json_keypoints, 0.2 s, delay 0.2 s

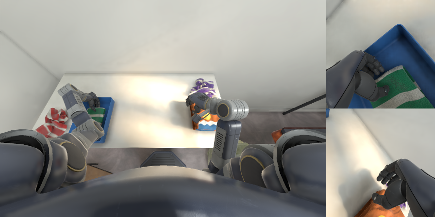R 368 -147 243, 8 4 -100, 90 42 9, 30, tips 15 24 124, 21 69 126, 4 69 126, -13 70 121, -27 72 109. L 483 496 34, -38 0 -93, -93 0 38, 34, tips 14 -22 124, 21 -71 125, 4 -72 126, -12 -72 121, -27 -74 109. Base. Head 0 62. Camera 97 1 746, 47 0 -88, 0 -100 0
{"right": {"points": [358.4, -151.3, 363.0, 345.5, -157.1, 241.2, 390.9, -136.1, 245.7], "thumb": [14.8, 24.2, 124.2], "index": [20.8, 69.4, 125.6], "middle": [4.1, 69.4, 125.6], "ring": [-12.9, 70.0, 121.4], "little": [-27.1, 72.2, 109.1]}, "left": {"points": [528.1, 496.3, 144.9, 457.7, 496.0, 44.0, 507.6, 495.8, 23.6], "thumb": [14.5, -22.4, 124.1], "index": [20.8, -71.1, 125.2], "middle": [4.1, -71.6, 125.7], "ring": [-12.1, -71.5, 121.2], "little": [-27.4, -73.9, 109.3]}, "base": [0.0, 0.0, 0.000], "head": [-0.001, 1.081]}

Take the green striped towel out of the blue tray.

{"right": {"points": [358.5, -151.4, 362.9, 345.6, -157.1, 241.1, 391.0, -136.0, 245.7], "thumb": [14.8, 24.3, 124.2], "index": [20.8, 69.5, 124.9], "middle": [4.1, 69.9, 125.3], "ring": [-12.9, 70.1, 121.4], "little": [-27.1, 72.3, 109.0]}, "left": {"points": [527.7, 496.5, 137.2, 457.4, 496.3, 36.2, 507.5, 496.1, 15.8], "thumb": [14.6, -22.1, 124.2], "index": [20.8, -71.6, 124.7], "middle": [4.2, -71.8, 125.9], "ring": [-12.0, -71.5, 121.2], "little": [-27.4, -73.8, 109.3]}, "base": [0.1, 0.0, 0.000]}
